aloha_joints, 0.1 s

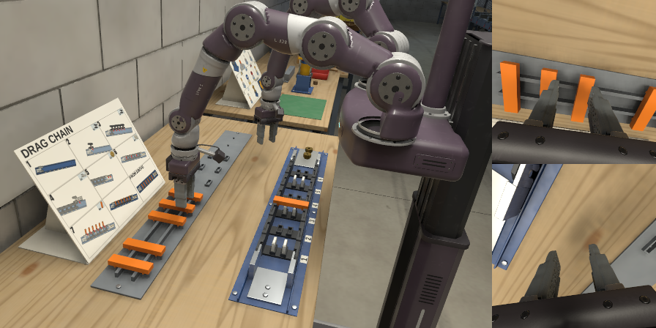R joints 24 42 45 78 -1 14 21, 399 -343 79, 0 -1 -100, 71 71 0, 42. L joints -3 68 4 83 1 25 2, 515 161 86, 0 -1 -100, 1 100 -1, 42. Torso joints 862. Base. Camera 164 1043 656, 19 -88 -44, -97 -25 7
[-0.056, 1.187, 0.064, 1.455, 0.014, 0.438, 0.038, 0.45, 0.426, 0.727, 0.794, 1.364, -0.010, 0.247, 0.367, 0.45, 0.862, 0.000, 0.000, 0.000]

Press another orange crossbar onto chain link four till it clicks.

[-0.019, 1.307, 0.011, 1.274, 0.002, 0.545, 0.010, 0.45, 0.426, 0.727, 0.794, 1.364, -0.011, 0.248, 0.368, 0.45, 0.862, 0.000, 0.000, 0.000]
